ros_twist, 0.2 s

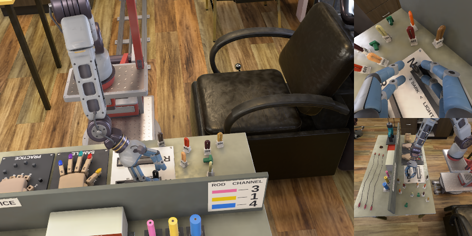R 803 245 40, 22 63 -74, 84 -52 -19, 34, tips 18 -25 146, 18 25 146, -18 26 147, -18 -25 147. Camera 1620 322 1077, -72 1 -69, 6 100 -5

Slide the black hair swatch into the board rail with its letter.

twist: {linear: {x: -0.006, y: -0.015, z: 0.108}, angular: {x: -0.01, y: -0.02, z: 0.13}}
gripper: {position: 0.026}
thumb: {thumb_x: 0.000, thumb_y: 0.020, thumb_z: 0.000}
index: {index_x: 0.000, index_y: -0.015, index_z: 0.000}
middle: {middle_x: 0.000, middle_y: 0.000, middle_z: 0.000}
ring: {ring_x: 0.000, ring_y: 0.021, ring_z: 0.002}
